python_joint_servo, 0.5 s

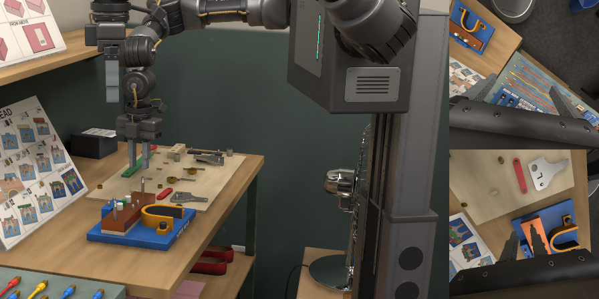R joints 85 28 -107 99 -71 -7 102, 503 -206 131, 1 1 -100, -85 52 0, 26. L joints 128 25 -128 88 -72 35 147, 571 272 422, 0 0 -100, 0 100 0, 110. Torso joints 863. Base. Camera 580 1498 665, -17 -95 -28, -99 16 3
right.servo_j([1.491, 0.491, -1.865, 1.733, -1.241, -0.127, 1.783])
right.gripper.move(0.026)
left.servo_j([2.243, 0.435, -2.228, 1.535, -1.260, 0.613, 2.564])
left.gripper.move(0.110)
torso.move(0.863)
base.move(0.000, 0.000, 0.000)

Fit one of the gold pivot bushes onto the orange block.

right.servo_j([1.414, 0.828, -1.920, 1.870, -1.145, -0.234, 1.735])
left.servo_j([2.240, 0.435, -2.228, 1.535, -1.259, 0.611, 2.565])
torso.move(0.864)
